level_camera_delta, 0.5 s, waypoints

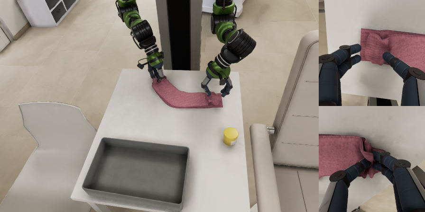R -88 743 822, -1 100 0, -59 0 81, 0, tips 0 -9 145, 12 6 147, -12 8 147. L 164 714 675, 0 100 -7, -100 1 5, 40, tips 0 29 146, 12 -28 147, -12 -28 147. Base. Camera 765, -8 75 65, 99 11 0

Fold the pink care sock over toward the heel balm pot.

R528453479500484500500t500526485i500478488m500479489 L511426470494489500501t500500500i500500500m500501500 B500500500
